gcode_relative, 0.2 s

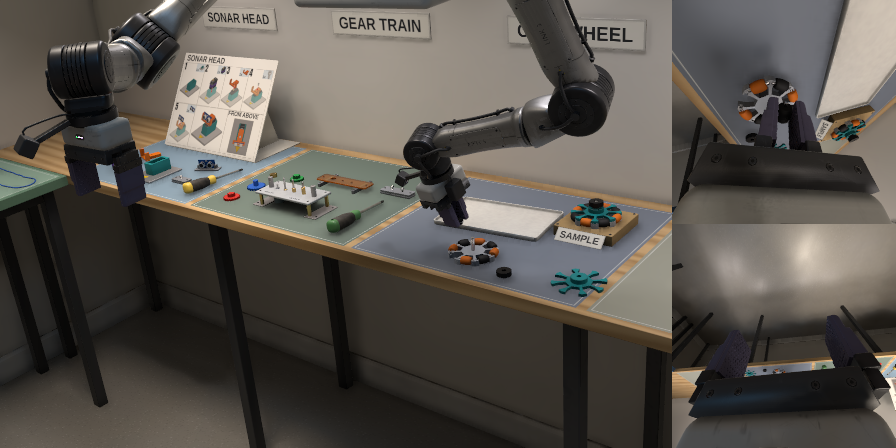R 630 -55 1204, 0 0 -100, 0 -100 0, 94. L -83 71 896, -26 17 -95, -93 22 30, 17. Base. Camera 1293 938 1600, -69 -60 -39, -61 78 -11

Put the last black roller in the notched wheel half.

T2 G91 G1 X16.0 Y6.3 Z-0.1 A-1.4 B2.7 C-6.9 S12.7
